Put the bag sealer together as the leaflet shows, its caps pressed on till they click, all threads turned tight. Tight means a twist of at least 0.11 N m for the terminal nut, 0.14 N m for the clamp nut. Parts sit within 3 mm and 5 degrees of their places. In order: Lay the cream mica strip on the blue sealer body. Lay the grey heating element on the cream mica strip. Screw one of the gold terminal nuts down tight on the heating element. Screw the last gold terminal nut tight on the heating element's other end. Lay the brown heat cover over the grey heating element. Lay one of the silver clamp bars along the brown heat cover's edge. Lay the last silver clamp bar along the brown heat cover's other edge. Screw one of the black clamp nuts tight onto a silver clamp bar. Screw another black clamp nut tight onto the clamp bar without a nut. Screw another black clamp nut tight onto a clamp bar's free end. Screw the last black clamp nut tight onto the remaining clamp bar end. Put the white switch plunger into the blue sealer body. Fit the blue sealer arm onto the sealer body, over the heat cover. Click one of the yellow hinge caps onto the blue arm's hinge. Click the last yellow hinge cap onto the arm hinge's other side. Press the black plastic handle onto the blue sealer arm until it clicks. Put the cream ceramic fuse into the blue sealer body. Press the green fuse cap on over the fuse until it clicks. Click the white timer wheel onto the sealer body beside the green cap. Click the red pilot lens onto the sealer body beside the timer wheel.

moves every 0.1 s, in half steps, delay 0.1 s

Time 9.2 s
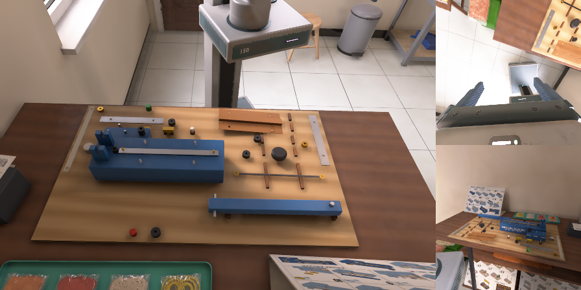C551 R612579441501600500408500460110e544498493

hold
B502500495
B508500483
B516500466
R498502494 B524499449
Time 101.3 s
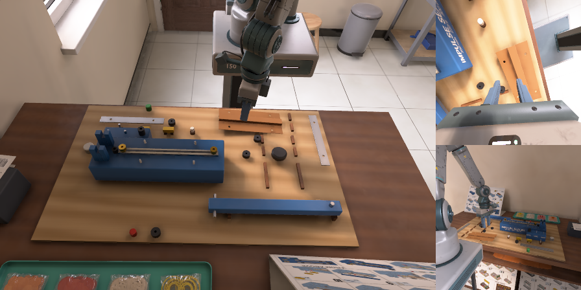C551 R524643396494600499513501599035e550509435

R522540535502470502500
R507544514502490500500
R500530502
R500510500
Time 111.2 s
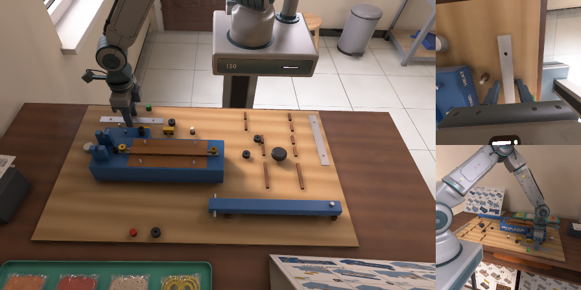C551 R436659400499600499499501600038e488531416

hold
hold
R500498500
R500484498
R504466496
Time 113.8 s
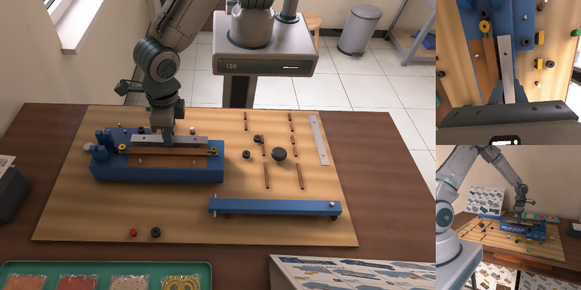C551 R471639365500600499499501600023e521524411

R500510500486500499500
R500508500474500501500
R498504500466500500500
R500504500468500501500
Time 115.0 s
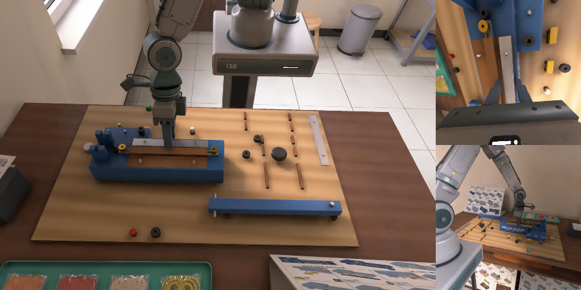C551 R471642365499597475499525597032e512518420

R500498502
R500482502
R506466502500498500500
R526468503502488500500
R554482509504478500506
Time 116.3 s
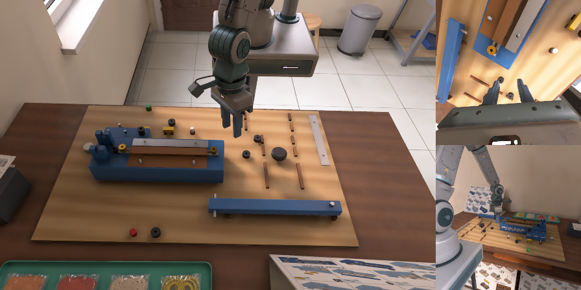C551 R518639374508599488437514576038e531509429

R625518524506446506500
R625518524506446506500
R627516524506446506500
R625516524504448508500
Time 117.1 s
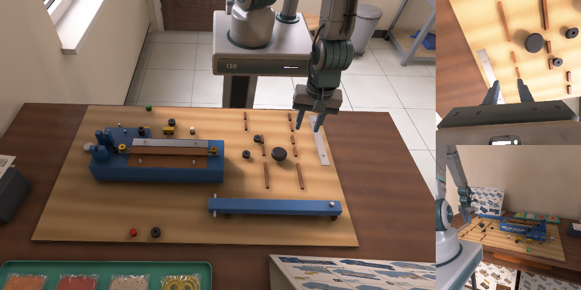C551 R570647385502600499401502511038e558514431

R540528506500484502500
R514536501500494500500
R502526500500498500500
hold
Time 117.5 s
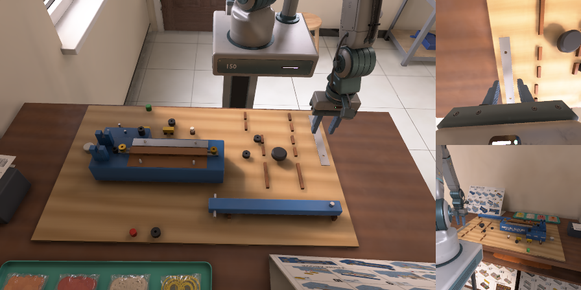C551 R577653386500600500400500500038e563518428

hold
hold
R498510498
R500520498
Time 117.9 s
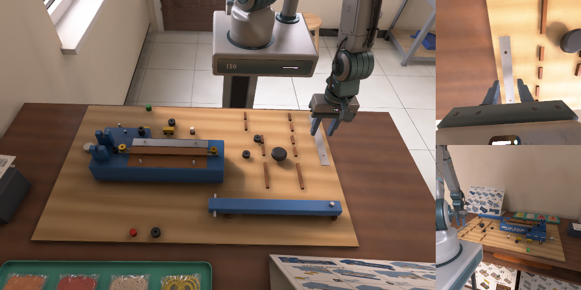C551 R577653386500600499400500500038e563518427

R500524498
R500520500
R498512500
R498508500
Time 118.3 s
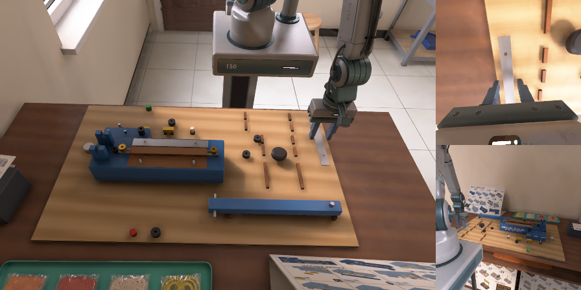C551 R577658386500600499400500500038e564521425

R500508500
R500510502
hold
R500504500
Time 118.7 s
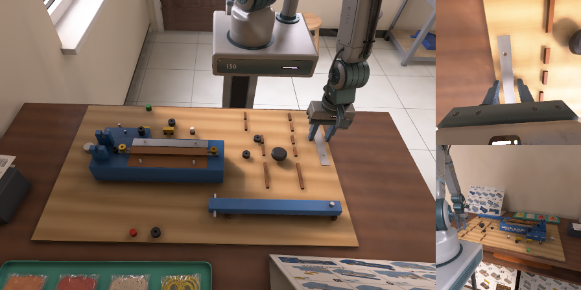C551 R577659386500600499400500500038e564522424

hold
hold
R500500500
R500498500
hold
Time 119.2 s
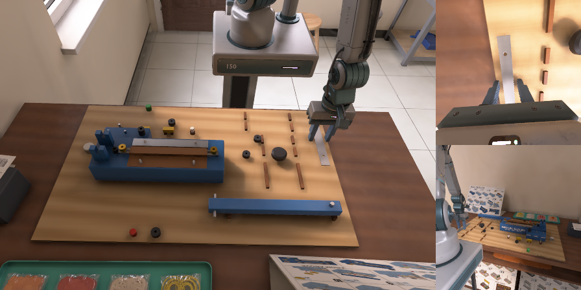C551 R577659386500600499400500500038e564522424

hold
R500498500
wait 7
R500502500
hold
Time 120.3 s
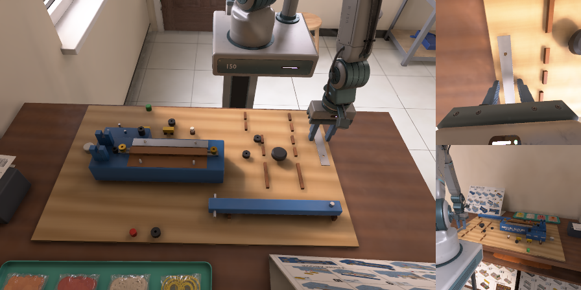C551 R577659386500600499400500500038e564522424

hold
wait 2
R498498500
hold
hold
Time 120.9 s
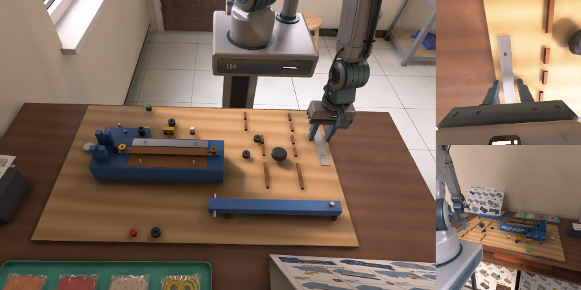C551 R577659386500600499400500500038e564522424

hold
R500500502500500500474
hold
hold
hold
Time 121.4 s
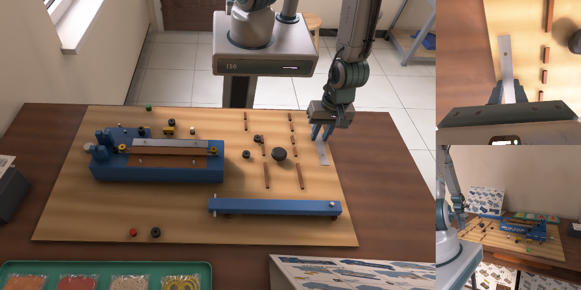C551 R577659386500600499400500500023e564521424

R500496498
R500482498
R494468498500502500500
R470464493500512500500
R443464481500524500500
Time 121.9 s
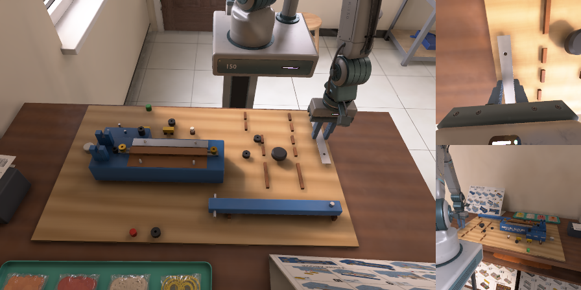C551 R576654386500600499400500501023e562518427

R415464472500536500500
R398462465500544500500
R388460463500546500500
R386458463500548500500
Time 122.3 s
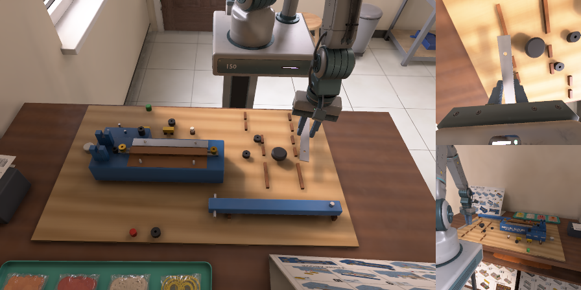C551 R558647379500600499404500528023e552514428

R386458463500548500500
R386460463500548500500
R386460463500548500500
R386462463500550502500
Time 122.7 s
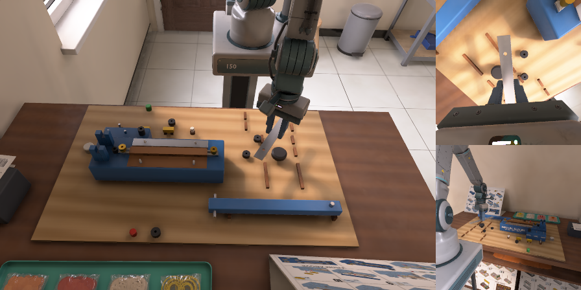C551 R534638371501600499420501559023e542512427

R386474461500550502500
R384488461500548500500
R382498460500550500500
R380500460500550500500
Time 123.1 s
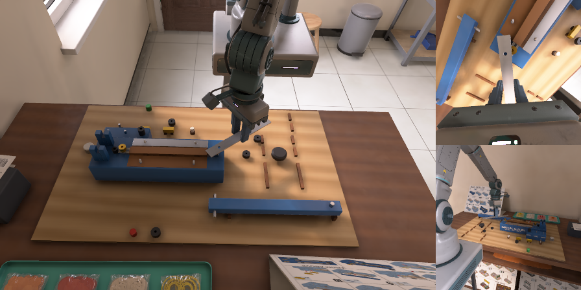C551 R509634362500600500446501584023e535516420

R380502460500550502500
R380502460498550502500
R388504463498548500500
R401506467500542500500e462546456
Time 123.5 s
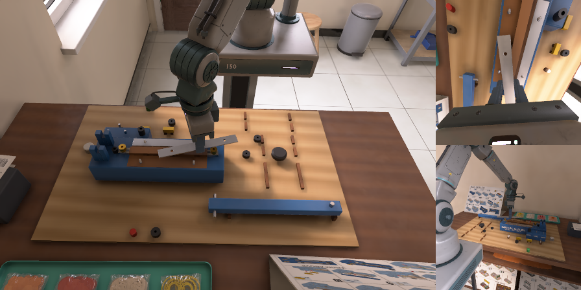C551 R484634354500600499480500598023e526525410

R431516477500530502500e474542463
R461524486498518502500e483530475
R484518495
R494508500
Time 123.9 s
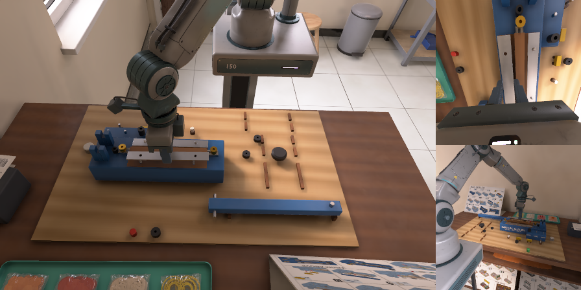C551 R471638349500600499499501600023e521532404

hold
hold
hold
R502502500
R502506500
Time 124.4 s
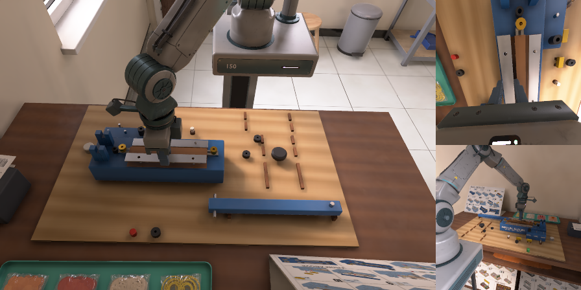C551 R471638349500600499499501600023e521532404

R502508500
R500508500504500500500
R500508500514500499500
R500508500526500499500
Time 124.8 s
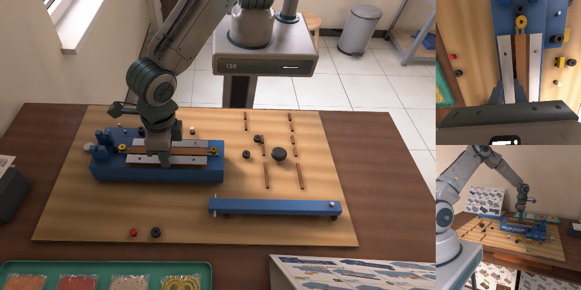C551 R471640349500600503499497600023e521534402

R500506500532500499500
R500504500532500501500
R500502502520500501500
hold
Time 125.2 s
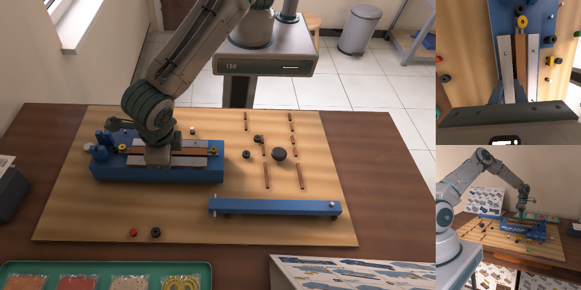C551 R471641349499597523499477597023e522544396

hold
hold
R500500500500500500510
R500500500500500500509
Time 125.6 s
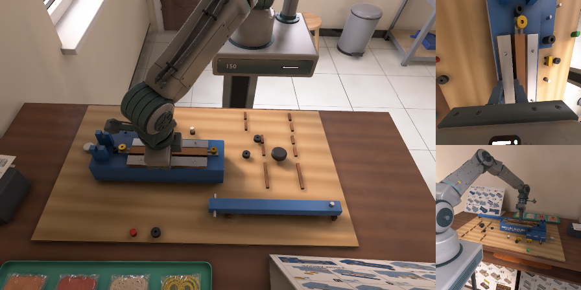C551 R471641350499597523499477597031e522544396

hold
hold
R500498500
R500484500
R500468496500498500500
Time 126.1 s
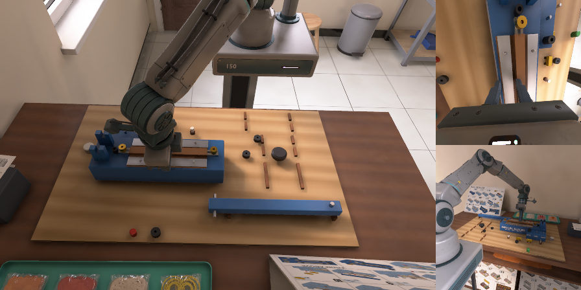C551 R471640350499597523499477597032e522543396

R499470488498488500500
R495484476496474500504
R492500456492454498500
R491510438488436497500
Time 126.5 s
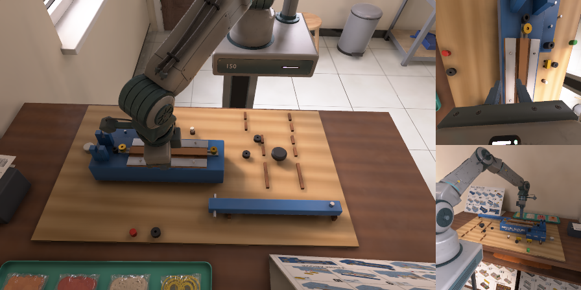C551 R470636344496598520481480596036e521542397

R491520426488422495500
R492524418488416493500
R492526416486414491500
R494528418488416489500
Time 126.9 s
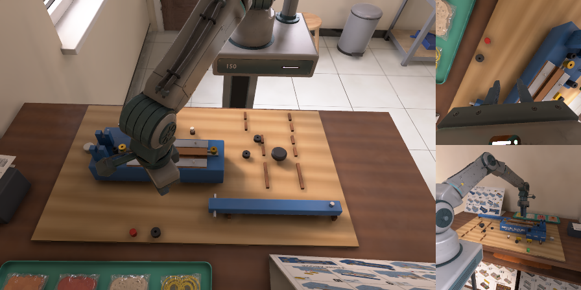C551 R469641328492599508429489570036e514549394

R496526422491420488500
R495526428493426488500
R497526446494442490500
R498528466496460494500
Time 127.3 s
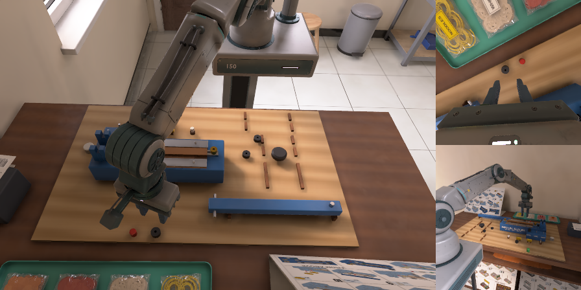C551 R468646313499600500403499526036e504564390

R499536482498480496500
R500538494
R500528500
hold
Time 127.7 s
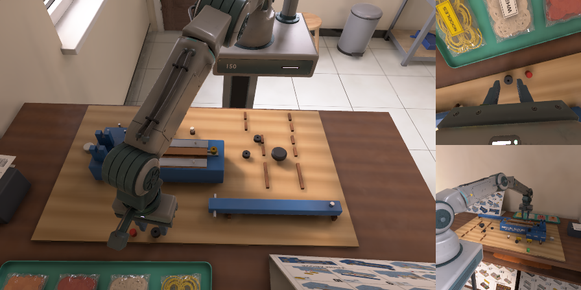C551 R468653311500600500401500517036e501571389

hold
hold
R500508500
R500518500
R500520500
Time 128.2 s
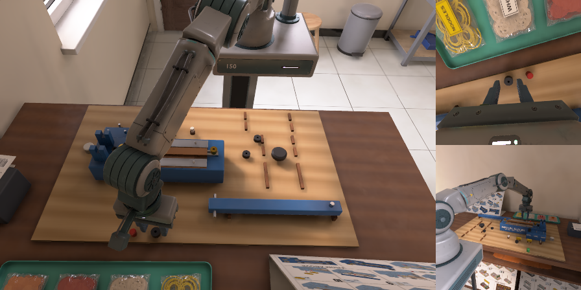C551 R468654311500600500401500517036e501572389

R500514498
hold
R500502500
hold
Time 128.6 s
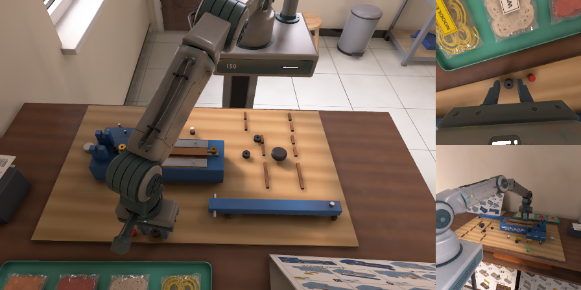C551 R468657311500600500401500517036e501573389

hold
R500500500500500502474
hold
hold
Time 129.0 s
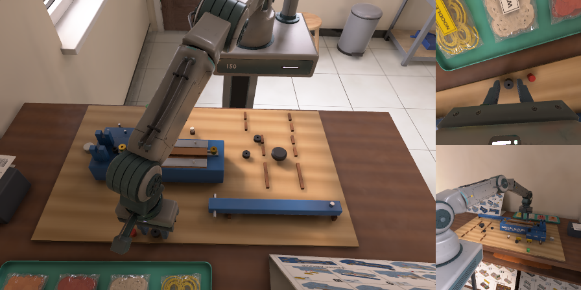C551 R468657311499600499401500517019e502573389

hold
R500498500
R500482502500498500500
R498468504500492500500
R495466516500474500500
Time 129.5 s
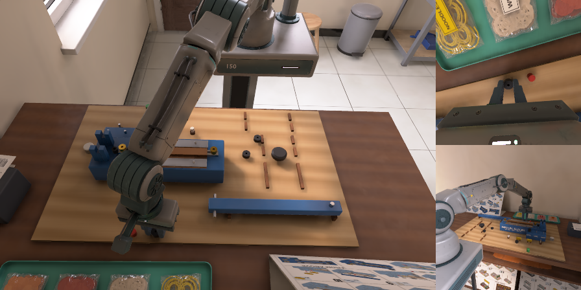C551 R468655311499600499401500516020e502570389

R491474528500452498500
R486474541500430498500
R484472549500414500500e493430528
R483472555500406500500
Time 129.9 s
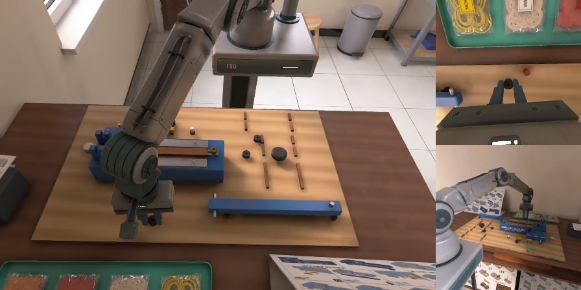C551 R466649317500600499403500476020e500557394

R483472555500404500500
R481472555500404500500
R481470555500404500500
R483472555502404500500
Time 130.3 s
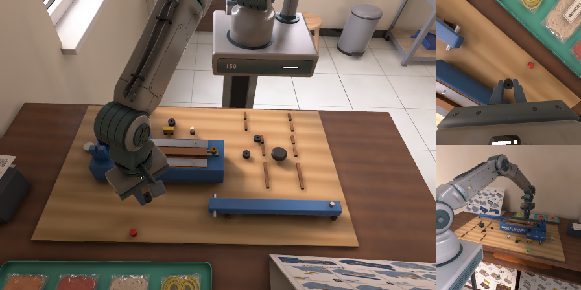C551 R462643329500600499441499420020e495544402

R483472555502404500500
R481472553500404500500
R481472553500406500500
R484480551500410500500
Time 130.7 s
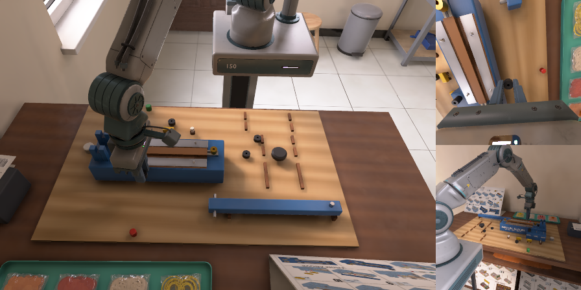C551 R458637340500600499506499400020e489535412

R486488545500418500500
R490502536500440500500
R493510522500464500500
R498510510500482500500
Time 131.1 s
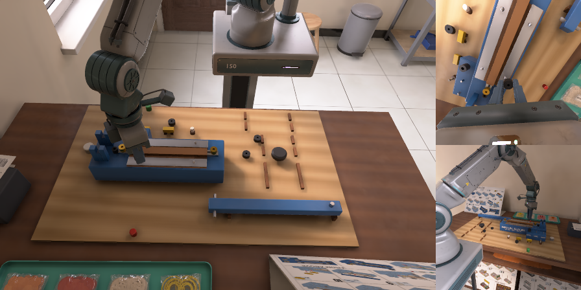C551 R455636349500600499554500416020e484531419

hold
R500500500
hold
R500502500
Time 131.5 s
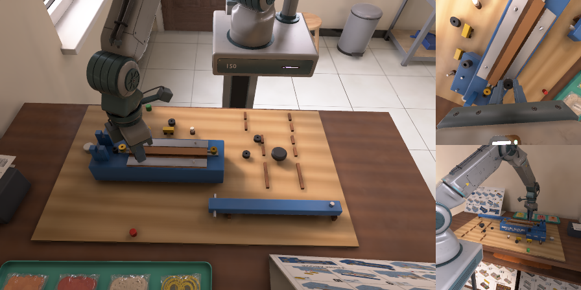C551 R455637349500600499559500419020e484531419

R500504500
R500508500
R500510500
R500510500
